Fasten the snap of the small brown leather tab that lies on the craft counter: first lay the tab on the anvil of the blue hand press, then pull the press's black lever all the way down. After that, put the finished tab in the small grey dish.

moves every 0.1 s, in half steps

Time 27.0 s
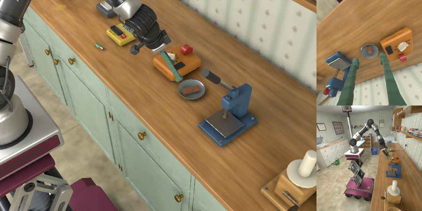C548 R511735498540591513469500595067e420612492

hold
hold
hold
hold
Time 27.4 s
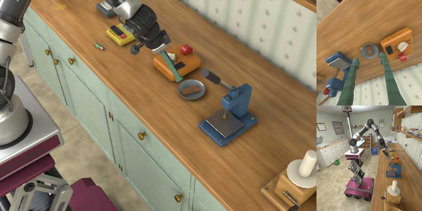C548 R511735498540591513469500595067e420612492

hold
hold
hold
hold
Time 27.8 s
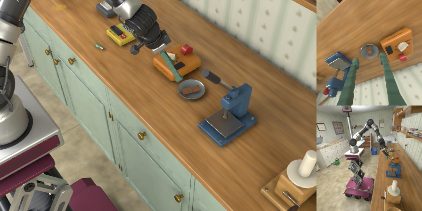C548 R511735498540591513469500595067e420612492

done
